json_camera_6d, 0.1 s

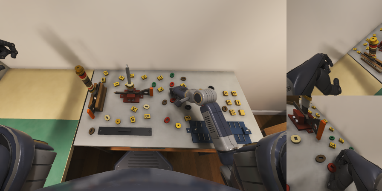R 182 27 728, -7 52 85, -36 -81 47, 24, tips 16 20 107, 16 74 108, 6 44 74, -10 40 66, -21 39 59. L -492 -117 454, 9 51 86, -19 85 -49, 26, tips 16 -19 107, 16 -75 108, 6 -44 74, -10 -40 66, -21 -39 59. Base. Head 1 60. Camera 1414, 0 -50 -87
{"right": {"position": [0.182, 0.027, 0.728], "rotation": [-0.930, 0.274, -0.246, -0.361, -0.806, 0.468], "gripper": 0.024, "thumb": [0.016, 0.020, 0.107], "index": [0.016, 0.074, 0.108], "middle": [0.006, 0.044, 0.074], "ring": [-0.010, 0.040, 0.066], "little": [-0.021, 0.039, 0.059]}, "left": {"position": [-0.492, -0.117, 0.454], "rotation": [0.978, 0.121, -0.171, -0.191, 0.852, -0.488], "gripper": 0.026, "thumb": [0.016, -0.019, 0.107], "index": [0.016, -0.075, 0.108], "middle": [0.006, -0.044, 0.074], "ring": [-0.010, -0.040, 0.066], "little": [-0.021, -0.039, 0.059]}, "base": [0.000, 0.000, 0.000], "head": [0.016, 1.047]}

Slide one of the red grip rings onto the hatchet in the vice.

{"right": {"position": [0.181, 0.033, 0.738], "rotation": [-0.930, 0.275, -0.245, -0.361, -0.807, 0.467], "gripper": 0.025, "thumb": [0.016, 0.019, 0.106], "index": [0.016, 0.074, 0.108], "middle": [0.006, 0.044, 0.075], "ring": [-0.010, 0.040, 0.066], "little": [-0.021, 0.039, 0.059]}, "left": {"position": [-0.492, -0.117, 0.454], "rotation": [0.978, 0.120, -0.173, -0.191, 0.851, -0.488], "gripper": 0.025, "thumb": [0.016, -0.019, 0.108], "index": [0.017, -0.075, 0.108], "middle": [0.006, -0.044, 0.074], "ring": [-0.010, -0.040, 0.066], "little": [-0.021, -0.039, 0.059]}, "base": [0.000, 0.000, 0.000], "head": [0.016, 1.047]}
